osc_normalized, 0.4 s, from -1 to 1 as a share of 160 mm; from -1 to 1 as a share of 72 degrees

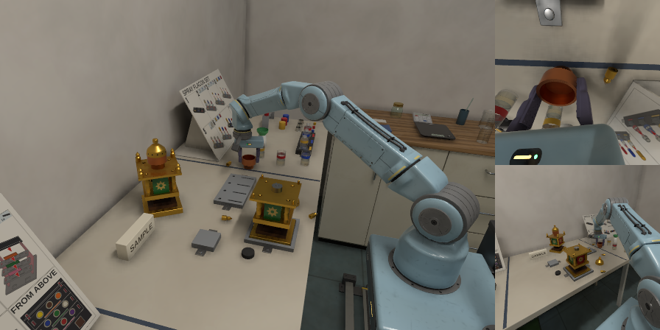R 640 -351 35, -1 0 -100, 97 25 -1, 53. Base. Camera 347 724 590, 22 -86 -46, -96 -26 3

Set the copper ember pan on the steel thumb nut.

[-0.014, 0.025, 0.095, 0.000, 0.000, 0.000, -0.17, 0.000, 0.000, 0.000]
